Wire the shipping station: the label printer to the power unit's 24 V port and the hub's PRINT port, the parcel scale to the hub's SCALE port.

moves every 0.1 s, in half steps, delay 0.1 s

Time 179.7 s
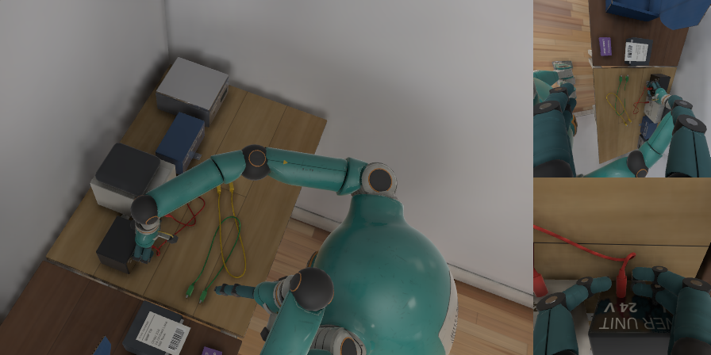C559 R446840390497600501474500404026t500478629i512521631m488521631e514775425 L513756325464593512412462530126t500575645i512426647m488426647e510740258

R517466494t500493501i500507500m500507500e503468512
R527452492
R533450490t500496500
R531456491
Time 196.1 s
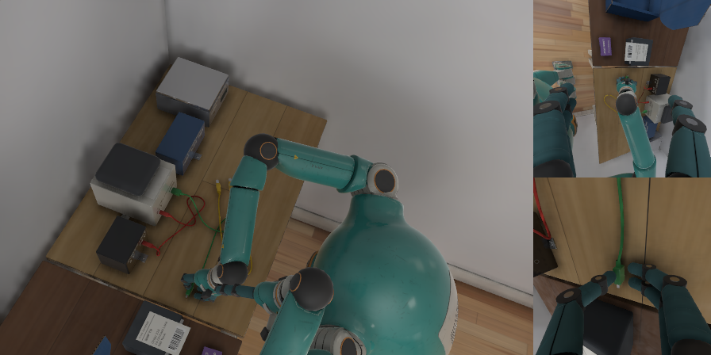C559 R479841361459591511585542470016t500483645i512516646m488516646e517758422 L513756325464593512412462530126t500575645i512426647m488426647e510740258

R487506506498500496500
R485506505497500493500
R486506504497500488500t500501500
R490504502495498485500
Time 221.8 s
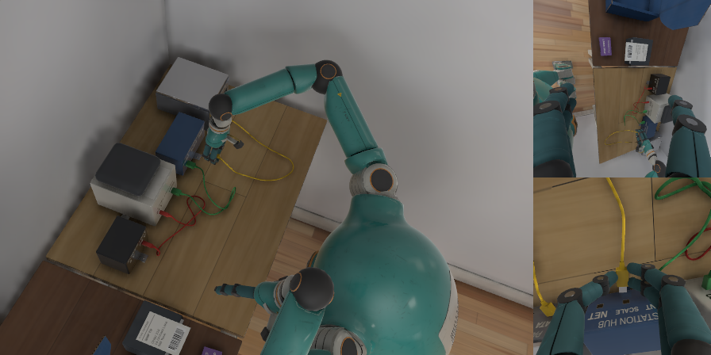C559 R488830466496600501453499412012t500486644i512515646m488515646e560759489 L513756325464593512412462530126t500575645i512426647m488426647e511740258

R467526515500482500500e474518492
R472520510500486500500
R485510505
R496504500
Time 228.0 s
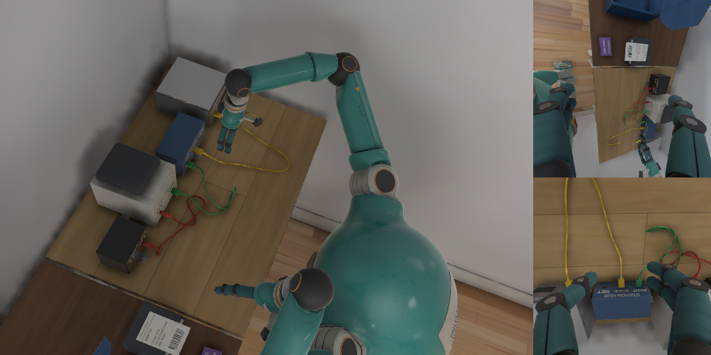C559 R499803464496600498470497405069t500456646i512542647m488542647e571752490 L513756325464593512412462530126t500575645i512426647m488426647e510740258

R514484496
R504496498
hold
hold
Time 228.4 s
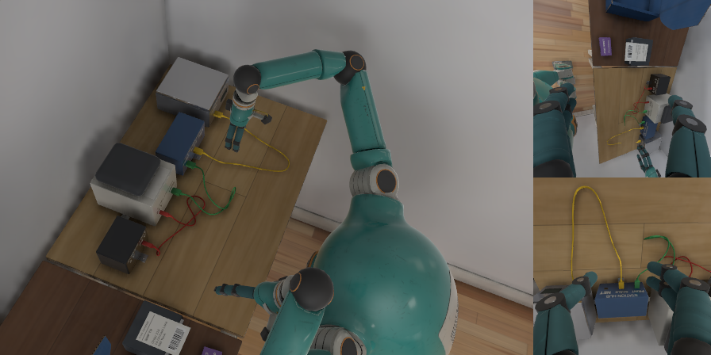C559 R503799462497600497470497405069t500456646i512543647m488542647e574750491 L513756325464593512412462530126t500575645i512426647m488426647e510740258

hold
hold
hold
hold
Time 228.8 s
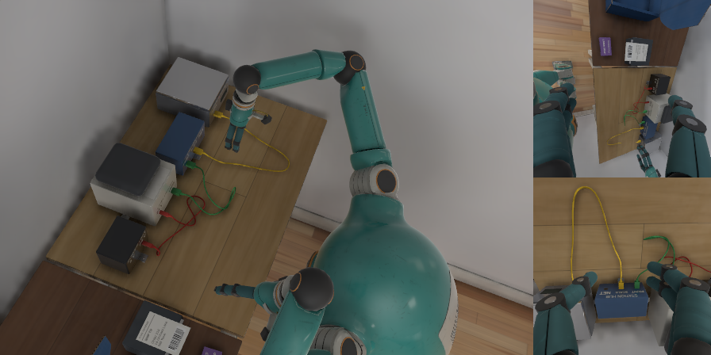C559 R503799462497600497470497405069t500456646i512543647m488542647e574750490 L513756325464593512412462530126t500575645i512426647m488426647e510740258

hold
hold
hold
hold
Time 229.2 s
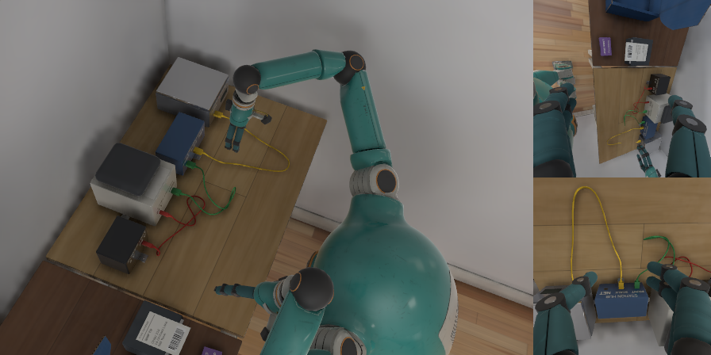C559 R503799462497600497470497405069t500456646i512543647m488542647e574750490 L513756325464593512412462530126t500575645i512426647m488426647e510740258

done
